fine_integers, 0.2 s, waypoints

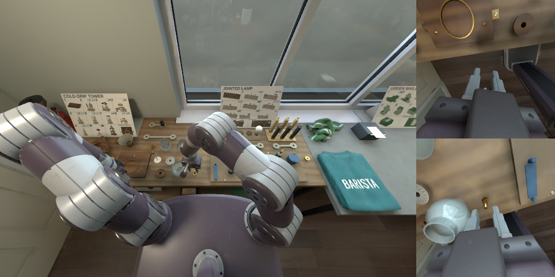R 329 82 81, 0 0 -100, -17 -99 0, 32. L 250 414 150, 0 -1 -100, -33 -94 1, 26. Base. Head 0 54. Camera 14 2 816, 58 0 -81, 0 -100 0
32884,8153,8066,31258,-2708,22,3156,25042,41410,14996,30914,-5264,6,2558,0,0,0,-12,9476

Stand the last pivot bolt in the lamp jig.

32934,8164,7624,31281,-2719,32,3156,25053,41432,14984,30911,-5261,8,2558,-1,3,0,-15,9471
